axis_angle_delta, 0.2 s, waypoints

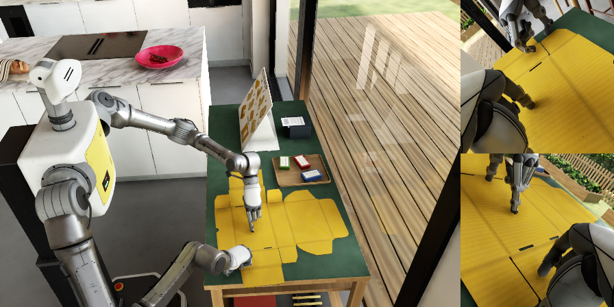R 528 -165 827, 2 17 -99, 86 51 11, 28, tips 14 18 123, 17 79 124, 6 47 80, -11 44 71. L 604 45 834, 1 -2 -100, 0 100 -2, 76, tips 8 13 132, 17 -110 135, 7 -47 81, -11 -44 71. Base. Camera 469 -966 1967, 5 79 -61, 99 -11 -5

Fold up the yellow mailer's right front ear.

right position: 0.0 0.4 0.7; rotation: 0.70 0.13 -0.70 0.6; gripper: 1.3; thumb: 0.1 0.6 0.0; index: 0.0 0.0 0.0; middle: 0.0 0.0 0.0; ring: 0.0 0.0 0.0
left position: -0.1 0.2 -1.4; rotation: 0.89 0.45 0.05 1.2; gripper: 6.0; thumb: 0.2 -1.5 0.4; index: 0.0 1.2 0.3; middle: 0.0 0.0 0.0; ring: 0.0 0.0 0.0
base: 0.0 0.0 0.0
